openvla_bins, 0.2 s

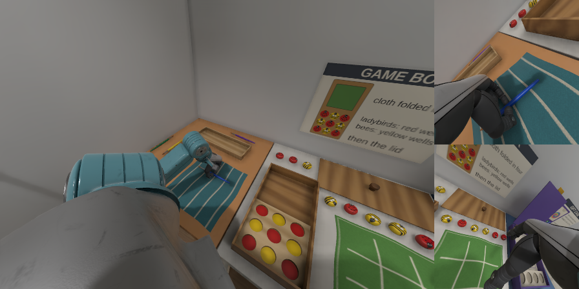R 461 193 236, 0 78 62, 86 -31 40, 96, tips 15 -12 123, 21 106 124, 4 106 125. L -19 135 637, -10 86 50, -55 37 -75, 1, tips 18 -34 106, 19 -56 108, 6 -44 65. Base. Head 60 38. Camera 504, 0 -78 -62

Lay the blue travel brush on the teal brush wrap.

128 128 128 128 128 128 255 128 128 128 128 128 128 128 128 128 128 128 128 128 128 128 7 128 129 128 128 127 128 128 129 128 128 128 128 128 128
